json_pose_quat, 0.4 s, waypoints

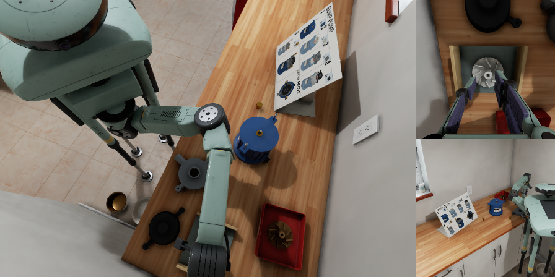R 758 42 99, 0 0 -100, -62 79 0, 38. Base. Camera 698 66 798, -34 23 -91, 51 86 2
{"arm": {"position": [0.758, 0.042, 0.099], "rotation": [0.003, -0.327, 0.945, 0.001], "gripper": 0.038}, "base": [0.000, 0.000, 0.000]}

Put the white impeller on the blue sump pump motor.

{"arm": {"position": [0.757, 0.049, 0.050], "rotation": [-0.001, -0.330, 0.944, 0.001]}}
